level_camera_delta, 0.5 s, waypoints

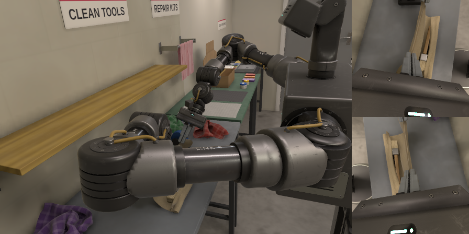R -12 483 922, -47 75 -46, -87 -33 35, 2. L -82 485 776, -3 76 65, 88 33 -35, 2. Base. Camera 637, -3 38 92, 100 8 0

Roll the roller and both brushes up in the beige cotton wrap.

R544505481501500496503 L542504483497500497498 B500500500
